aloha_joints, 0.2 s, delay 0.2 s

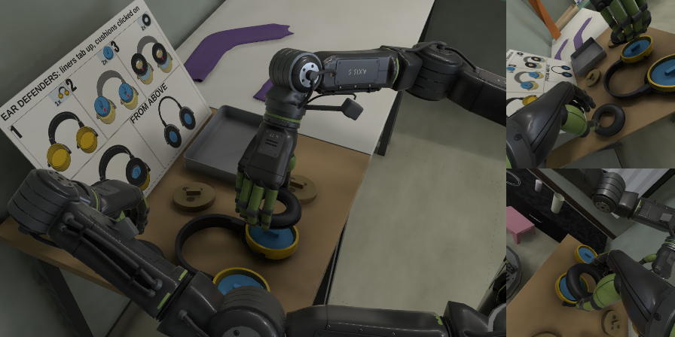R joints 93 -1 -73 66 -72 76 144, 445 157 114, -1 0 -100, -24 97 0, 76, tips 15 3 126, 21 94 126, 3 94 126, -12 91 122, -27 92 108. L joints 84 35 -37 37 83 -105 -73, 594 348 96, 1 -1 -100, -25 97 -1, 21, tips 15 -29 124, 21 -65 126, 4 -65 125, -13 -65 122, -28 -68 109. Torso joints 230. Camera 135 601 760, 43 -54 -72, -78 -63 1
[1.460, 0.605, -0.638, 0.640, 1.445, -1.824, -1.273, 0.22, 0.015, -0.029, 0.124, 0.021, -0.065, 0.126, 0.004, -0.065, 0.125, -0.013, -0.065, 0.122, -0.028, -0.068, 0.109, 1.621, -0.018, -1.281, 1.158, -1.260, 1.330, 2.514, 0.79, 0.015, 0.003, 0.126, 0.021, 0.094, 0.126, 0.003, 0.094, 0.126, -0.012, 0.091, 0.122, -0.027, 0.092, 0.108, 0.230]

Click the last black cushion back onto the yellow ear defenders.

[1.460, 0.605, -0.638, 0.640, 1.445, -1.824, -1.272, 0.92, 0.015, 0.007, 0.124, 0.021, -0.102, 0.125, 0.004, -0.101, 0.126, -0.013, -0.097, 0.123, -0.029, -0.098, 0.106, 1.546, 0.001, -1.323, 1.201, -1.295, 1.273, 2.486, 0.63, 0.017, 0.042, 0.122, 0.020, 0.069, 0.126, 0.004, 0.083, 0.126, -0.011, 0.087, 0.122, -0.027, 0.094, 0.107, 0.230]
